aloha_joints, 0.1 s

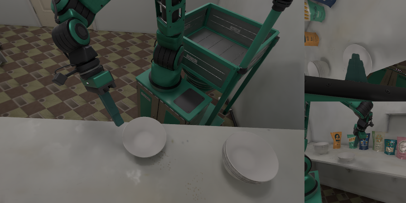R joints -18 6 -31 123 -58 44 31, 667 95 151, -1 58 -82, 0 -82 -58, 0. Camera 808 360 626, -46 -42 -79, -72 69 5
[-0.313, 0.113, -0.539, 2.139, -1.007, 0.764, 0.548, 0.00]

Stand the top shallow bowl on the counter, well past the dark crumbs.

[-0.306, 0.105, -0.546, 2.160, -1.000, 0.766, 0.523, 0.19]
